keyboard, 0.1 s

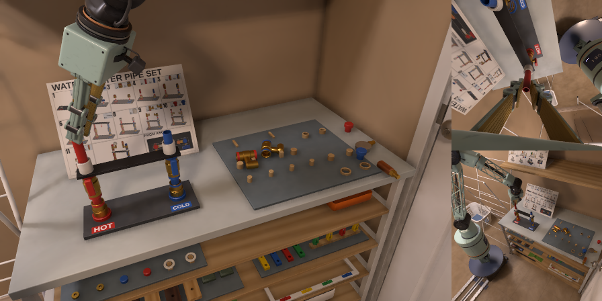R -335 343 622, -47 88 9, -17 0 -98, 21. Base. Camera 623, -2 55 83, 100 4 0

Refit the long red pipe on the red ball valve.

> f5 x21
